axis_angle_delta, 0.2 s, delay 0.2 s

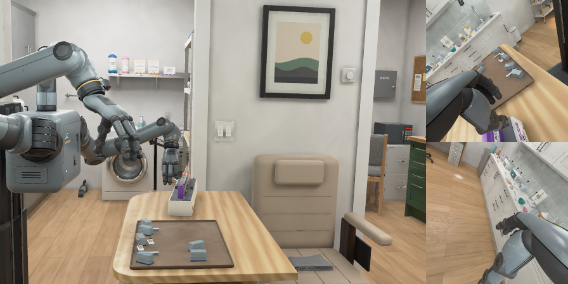R 349 -453 1260, 0 1 -100, 83 -56 0, 96, tips 17 -13 122, 29 106 123, 6 107 125, -18 107 121. L 429 361 1015, 0 -3 -100, -7 100 -3, 33, tips 17 -22 124, 26 -72 125, 6 -72 124, -13 -40 67. Base. Camera 520 -1507 1424, 5 99 -13, 100 -5 3

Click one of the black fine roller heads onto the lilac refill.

right position: 0.0 0.0 0.0; thumb: 0.0 0.0 0.0
left position: -2.5 -11.4 -2.3; rotation: -0.03 0.01 -1.00 24.6; thumb: 0.0 0.0 0.0; index: 0.0 0.0 0.0; middle: 0.0 0.0 0.0; ring: 0.0 0.0 0.0
